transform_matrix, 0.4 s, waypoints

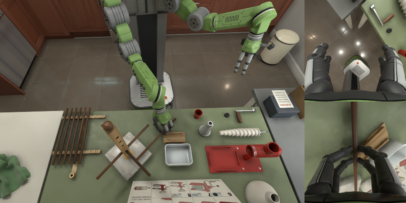R 660 20 32, 34 13 -93, 66 67 34, 7, tips 19 -12 146, 18 12 146, -18 11 147, -18 -12 147. L 402 489 210, 15 13 -98, 71 -71 2, 126, tips 18 74 147, 18 -74 147, -18 -74 147, -18 74 147. Base. Camera 953 -60 854, -50 4 -86, 11 99 -2
right matrix: -0.664 0.664 0.343 0.660 0.734 0.667 0.130 0.020 -0.142 0.338 -0.930 0.032; gripper: 0.007; thumb: 0.019 -0.012 0.146; index: 0.018 0.012 0.146; middle: -0.018 0.011 0.147; ring: -0.018 -0.012 0.147
left matrix: 0.691 0.707 0.151 0.402 0.695 -0.707 0.126 0.489 0.196 0.017 -0.980 0.210; gripper: 0.126; thumb: 0.018 0.074 0.147; index: 0.018 -0.074 0.147; middle: -0.018 -0.074 0.147; ring: -0.018 0.074 0.147
base: 0.000 0.000 0.000

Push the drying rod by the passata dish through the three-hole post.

right matrix: -0.687 0.666 0.291 0.646 0.721 0.675 0.158 0.035 -0.091 0.319 -0.944 0.104; gripper: 0.000; thumb: 0.019 -0.006 0.144; index: 0.018 0.004 0.143; middle: -0.018 0.000 0.142; ring: -0.018 -0.001 0.143
left matrix: 0.691 0.707 0.151 0.402 0.696 -0.707 0.126 0.489 0.196 0.018 -0.980 0.210
